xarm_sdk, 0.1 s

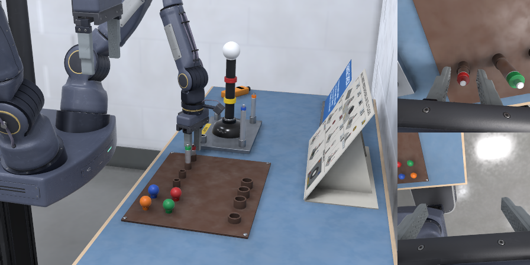R 366 -375 1229, 0 0 -100, 0 -100 0, 110. L 386 212 805, 0 0 -100, -31 -95 0, 38. Base. Camera 774 -1291 1482, -22 90 -37, 97 24 1
right.set_servo_cartesian([365.9, -375.4, 1228.5, -180.0, 0.1, 0.0])
right.set_gripper_position(850)
left.set_servo_cartesian([386.2, 211.5, 804.9, 180.0, -0.2, -18.2])
left.set_gripper_position(296)
base.move(0.0, 0.0, 0.0)

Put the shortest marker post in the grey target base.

right.set_servo_cartesian([365.8, -375.4, 1228.5, -180.0, 0.1, 0.0])
left.set_servo_cartesian([385.9, 211.6, 805.3, 180.0, -0.2, -18.2])
left.set_gripper_position(57)
base.move(-0.2, -0.1, 0.0)
